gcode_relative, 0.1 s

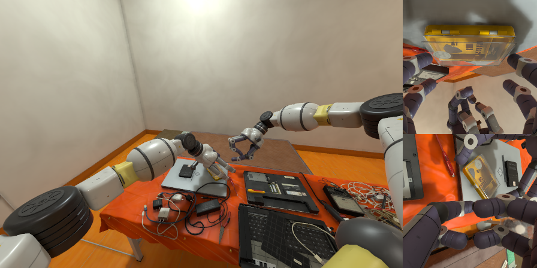R 763 -546 95, 2 71 -71, 55 58 60, 0, tips 0 0 235, 29 18 173, -29 18 173, -29 -17 173. L 764 -451 66, 1 -71 -70, 100 1 0, 146, tips 29 85 235, 29 -86 234, -29 -86 234, -29 86 234. Camera 193 -38 633, 81 -38 -44, -42 -91 0

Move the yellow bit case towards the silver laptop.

T1 G91 G1 X0.0 Y0.1 Z0.0
T2 G91 G1 X0.1 Y0.3 Z-0.9 A0.0 B0.0 C0.0 S145.1
